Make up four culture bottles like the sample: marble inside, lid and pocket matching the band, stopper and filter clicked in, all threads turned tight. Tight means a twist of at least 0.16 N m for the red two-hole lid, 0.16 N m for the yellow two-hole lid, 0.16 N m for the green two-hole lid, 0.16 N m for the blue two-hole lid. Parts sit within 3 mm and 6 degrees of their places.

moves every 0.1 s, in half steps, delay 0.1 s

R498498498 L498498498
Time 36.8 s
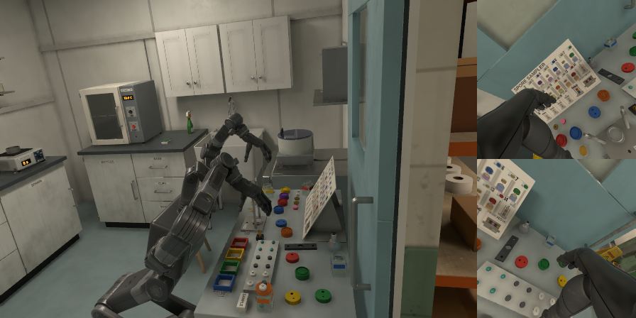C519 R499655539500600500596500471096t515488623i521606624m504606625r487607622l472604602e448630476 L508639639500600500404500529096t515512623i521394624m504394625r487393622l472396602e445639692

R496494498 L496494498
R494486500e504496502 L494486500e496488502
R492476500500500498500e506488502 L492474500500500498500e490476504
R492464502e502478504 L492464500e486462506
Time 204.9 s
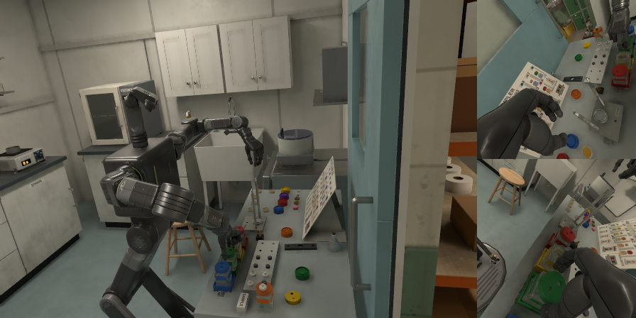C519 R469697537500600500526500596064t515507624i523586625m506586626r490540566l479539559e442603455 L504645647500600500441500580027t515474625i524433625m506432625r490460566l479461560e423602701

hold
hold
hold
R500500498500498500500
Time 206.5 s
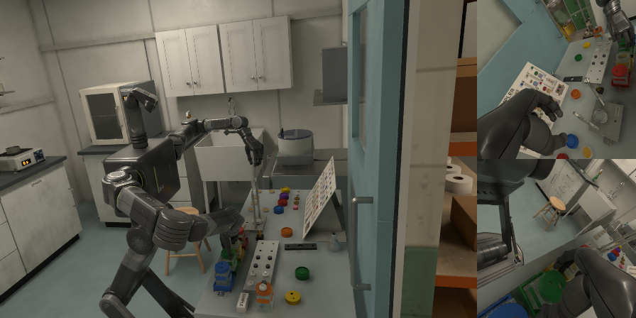C519 R468697537500600499467501594064t515507624i523586625m506586626r490540566l479539559e441620455 L504645647500600500441500580027t515474625i524433625m506432625r490460566l479461560e423603701

R498498498500388500500
R498498496500388500500e558494583
R498500496500390500500
R500498496498390498500
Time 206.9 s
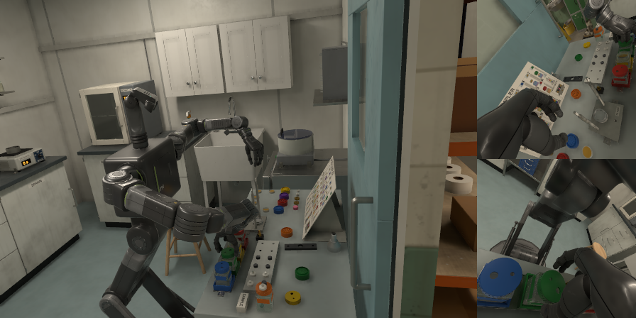C519 R468697537500600501411500546064t515507624i523586625m506586626r490540566l479539559e452623469 L504645647500600500440500580027t515474625i524433625m506432625r490460566l479461560e423603701

R500500496498388498500e540486581
R500500496498400500500
R498500496498418500500
R498498496498448500500
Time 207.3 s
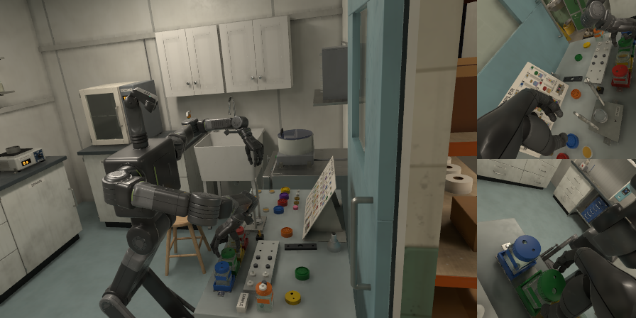C519 R468697537500600500404500473064t515507624i523586625m506586626r490540566l479539559e460620484 L504645647500600500441500580027t515474625i524433625m506432625r490460566l479461560e423603701

R498498496500474500500
hold
hold
hold
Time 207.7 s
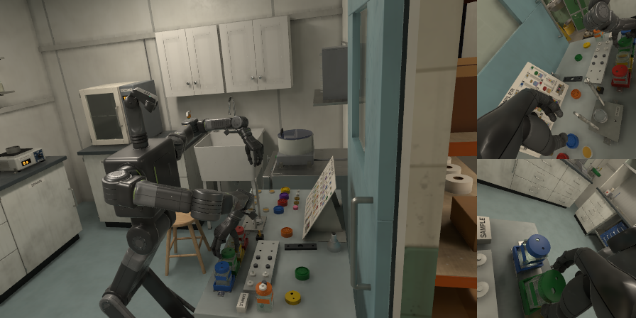C519 R468697537500600500413500451064t515507624i523586625m506586626r490540566l479539559e461620488 L504645647500600500441500580027t515474625i524433625m506432625r490460566l479461560e423603701

R500498500500504498500t500503500i500496500m500496500
R500498498t500505500i500495500m500495500
R500498498500504498500i500495500m500495500
R500500498500502500500t500504500i500495500m500495500
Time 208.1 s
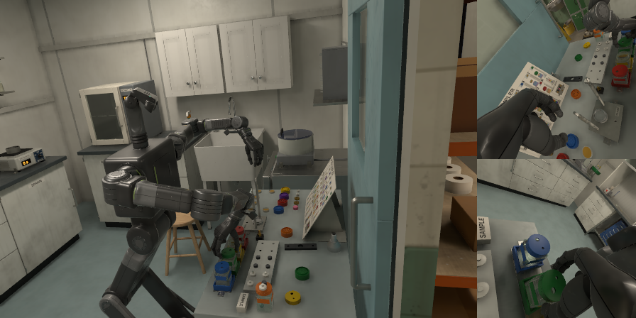C519 R468697537500600500412500452059t515509624i523583625m506584626r490540566l479539559e461620487 L504645647500600500441500580027t515474625i524433625m506432625r490460566l479461560e423603701

R498500498t500504500i500495500m500495500
Rt500504500i500495500m500495500
R498498498t500499500i501500500m500498500
R500498498500504500500t501511499i500496500m500495499r500500499
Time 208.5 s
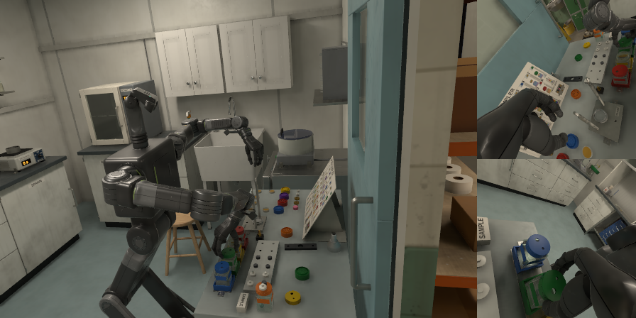C519 R468697537500600500412500453051t515512625i523578625m506578626r490540566l479539559e461620487 L504645647500600500441500580027t515474625i524433625m506432625r490460566l479461560e423603701

R500498498500528500500t502524496i499490499m500490497r500500497l500500497e496498490
R498500500500556500500t503533492i498485497m499485495l501500497
R498500500500586498500t503530493i498485497r500500497
R498500500502606498500t503532492i498482496m499482495r500500497l501501498e469512431
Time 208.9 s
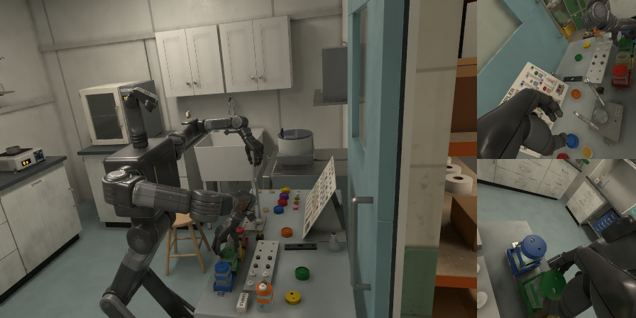C519 R468697537500600499405500470048t515515624i524577625m507578625r490540564l479539557e460620485 L504645647500600500441500580027t515474625i524433625m506432625r490460566l479461560e423603701

R498500500502618500500r500500497l500500498
R500500500502620500500t502532492r500500497l500500498e452506415
R500500500502618500500r500500497l500500498
R500500500502618498500e438496415
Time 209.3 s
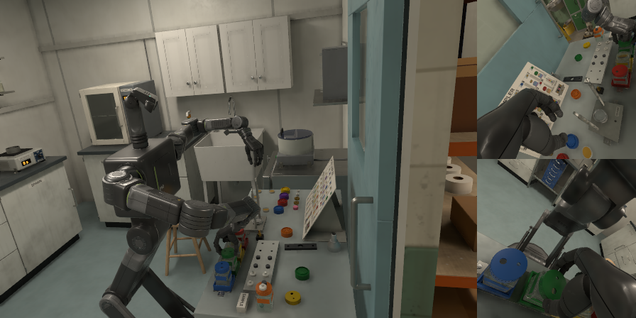C519 R468697537500600499410501544047t515515624i524577625m506577625r490540561l479540555e453622470 L504645647500600500441500580027t515474625i524433625m506432625r490460566l479461560e423603701

R500500498500620500500r500501497l500501498
R500500500502616500500e443480435
R500498500502600500500
R502498500502582498500r499501499l500501499
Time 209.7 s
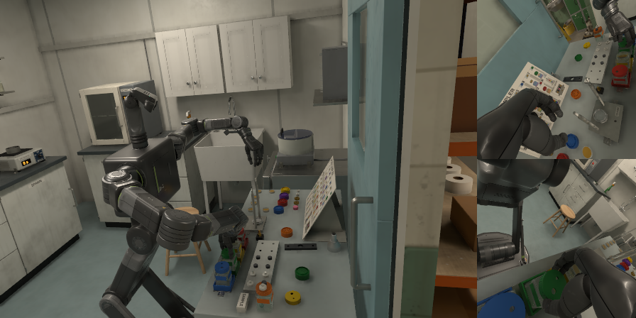C519 R468697537500600499470501595047t515515624i524576625m506577625r490541558l479540552e441620454 L504645647500600500441500580027t515474625i524433625m506432625r490460566l479461560e423603701

R502500500500570500500
R500500500502566500500e482490484
R498500500502566500500r500501499
R498500498502570500500
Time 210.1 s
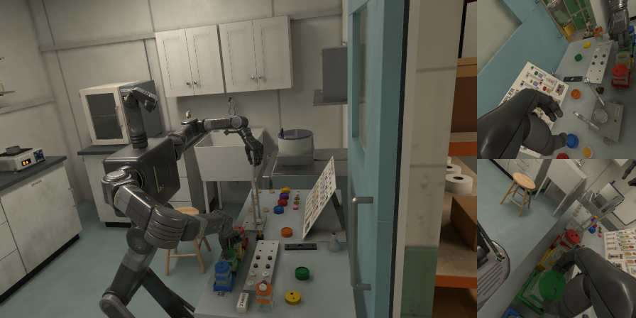C519 R468697537500600499521501598047t515515625i524576625m506577625r490542557l478541551e436616449 L504645647500600500441500580027t515474625i524433625m506432625r490460566l479461560e423603701

R500500498500576500500
R502500498500588500500
R504500498500602498500
R504500498500614498500
